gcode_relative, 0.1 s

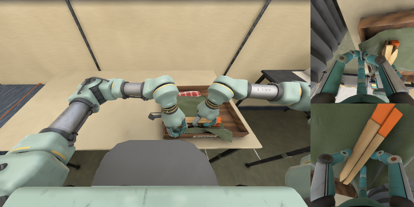R 383 -241 44, 2 0 -100, -100 0 -2, 47, tips 0 -36 147, 23 17 145, -23 17 145. L 310 -105 80, -17 -31 -93, 91 32 -27, 3, tips 0 5 148, 9 -8 148, -9 -8 149. Base. Head 0 50. Camera 103 -2 531, 64 0 -77, 0 -100 0

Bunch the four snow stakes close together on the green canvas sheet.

T1 G91 G1 X0.0 Y0.0 Z0.0 A0.0 B0.0 C0.0 S53.2
T1 M100 (thumb) 0.0 -1.8 0.2
T1 M100 (index) 1.2 1.3 0.2
T1 M100 (middle) -1.1 1.3 0.1
T2 G91 G1 X0.0 Y0.0 Z0.0 A0.0 B0.0 C0.0 S0.0
